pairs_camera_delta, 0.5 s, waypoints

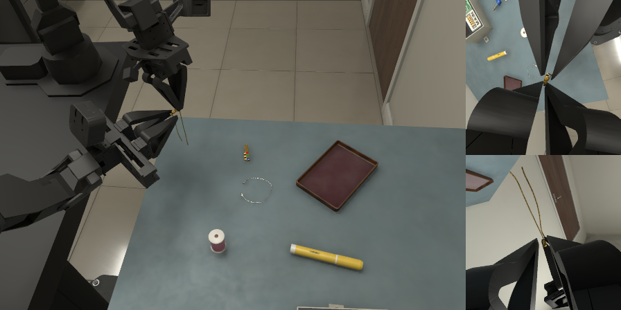R -105 -62 615, 73 -57 37, -68 -62 39, 13. L -89 -86 617, 32 74 60, -60 -33 73, 4. Camera 633, -7 -64 -77

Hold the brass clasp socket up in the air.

R: position x=-1 y=+0 z=+0 rotation rx=-45.1 ry=+35.2 rz=-23.1 | L: position x=+0 y=+0 z=+0 grip=-4
